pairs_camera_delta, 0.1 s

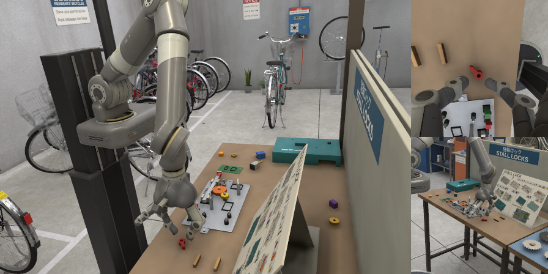R -71 262 836, 5 91 41, -89 -14 43, 29, tips 0 -32 175, 30 124 157, 0 20 177, -30 124 158. Base. Camera 599, -10 -92 -38

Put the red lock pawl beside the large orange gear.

position x=+1 y=+3 z=+1 rotation rx=-0.2 ry=-0.2 rz=-0.1 grip=+2 thumb thumb_x=+0 thumb_y=+4 thumb_z=+0 index index_x=+0 index_y=+0 index_z=-1 middle middle_x=+0 middle_y=+6 middle_z=+1 ring ring_x=+0 ring_y=+2 ring_z=-1 | base forward=+0 left=+0 turn_left=+0.0
